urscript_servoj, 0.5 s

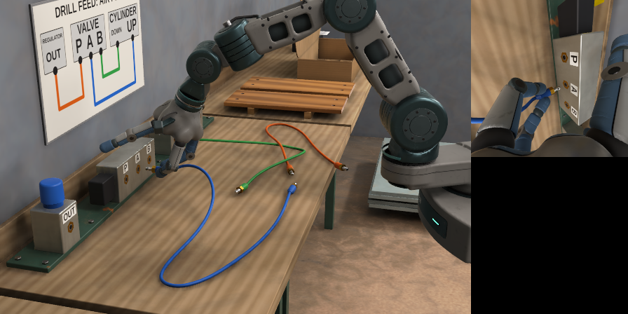R joints -11 12 25 95 14 35 61, 735 -48 926, 41 -21 -89, 23 -92 32, 119, tips 0 -22 157, 127 0 136, 0 116 143, -11 0 152. Torso joints 534. Base. Camera 625 1302 1445, -4 -94 -35, -100 4 -1
servoj([-0.1979, 0.2171, 0.4321, 1.6594, 0.2467, 0.6025, 1.0625])
rq_move(66)
set_thumb([0.000, -0.022, 0.157])
set_index([0.127, 0.000, 0.136])
set_middle([0.000, 0.116, 0.143])
set_ring([-0.011, 0.000, 0.152])
set_torso([0.534])
set_base([0.000, 0.000, 0.0000])

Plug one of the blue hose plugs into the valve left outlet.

servoj([-0.1870, 0.2043, 0.4825, 1.5731, 0.2601, 0.6459, 1.0534])
rq_move(90)
set_thumb([0.000, 0.009, 0.137])
set_index([0.126, 0.000, 0.136])
set_ring([0.021, 0.000, 0.124])
